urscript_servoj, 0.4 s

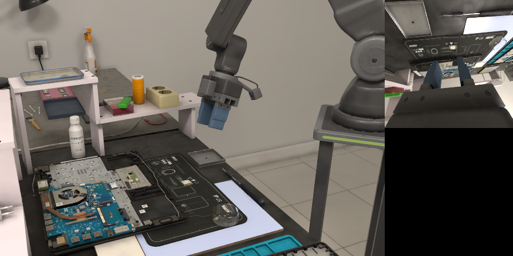R joints 1 25 126 49 28 -99, 335 30 134, 15 36 -92, -82 57 8, 36. Camera 42 901 477, 34 -87 -36, -93 -36 0
servoj([0.0121, 0.4377, 2.2048, 0.8603, 0.4944, -1.7279])
rq_move(158)

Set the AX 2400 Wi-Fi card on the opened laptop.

servoj([-0.1193, 0.5348, 2.1300, 0.5975, 0.4696, -1.8445])
